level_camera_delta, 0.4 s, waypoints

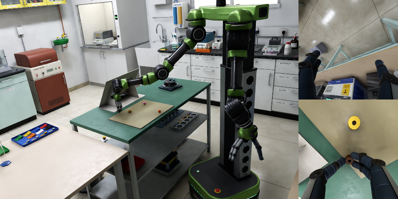R -320 799 1842, 0 100 0, 36 0 -93, 11, tips 0 -14 145, 12 14 146, -12 14 146. L 384 722 983, -12 93 -35, 97 19 16, 126, tips 0 75 145, 12 -74 147, -12 -74 147. Base. Camera 848, -4 37 93, 100 9 0

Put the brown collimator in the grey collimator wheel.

R569485591500518500489t500509497i500493498m500494498 L500499501 B500500500
